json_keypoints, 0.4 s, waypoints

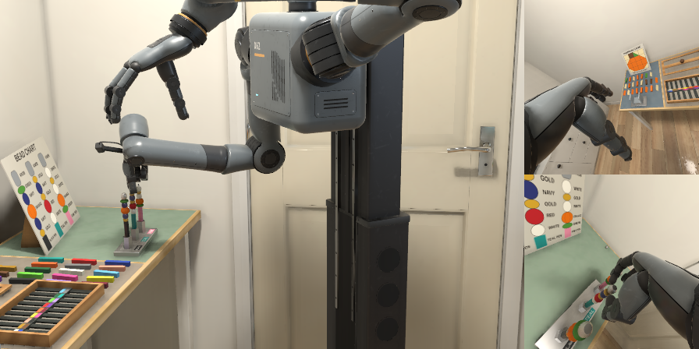R 357 -446 153, 0 -6 -100, -26 -96 6, 12, tips 17 25 107, 25 63 109, 6 45 63, -14 43 57. L 465 274 471, 6 -1 -100, -100 0 -6, 96, tips 17 13 122, 29 -106 123, 6 -107 125, -18 -107 121. Base. Camera 723 1416 639, -36 -90 -23, -93 38 -2
{"right": {"points": [356.8, -438.3, 272.5, 360.8, -430.7, 151.7, 352.5, -461.4, 153.7], "thumb": [17.0, 25.4, 107.2], "index": [25.4, 62.9, 109.3], "middle": [5.6, 44.5, 63.3], "ring": [-13.6, 43.0, 57.0]}, "left": {"points": [457.4, 275.2, 590.5, 406.6, 273.7, 467.3, 522.4, 273.5, 474.2], "thumb": [16.9, 12.6, 122.0], "index": [29.1, -106.0, 123.5], "middle": [5.6, -106.9, 124.6], "ring": [-18.0, -107.0, 121.0]}, "base": [0.0, 0.0, 0.000]}

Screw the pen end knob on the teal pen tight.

{"right": {"points": [355.8, -439.4, 272.5, 358.7, -432.0, 151.8, 354.7, -462.2, 153.7], "thumb": [17.0, 27.9, 107.1], "index": [25.1, 65.1, 109.2], "middle": [5.6, 44.4, 73.0], "ring": [-13.4, 40.1, 65.7]}, "left": {"points": [457.0, 276.1, 590.4, 406.4, 274.7, 467.2, 522.1, 274.5, 474.1]}, "base": [0.0, -0.3, 0.000]}
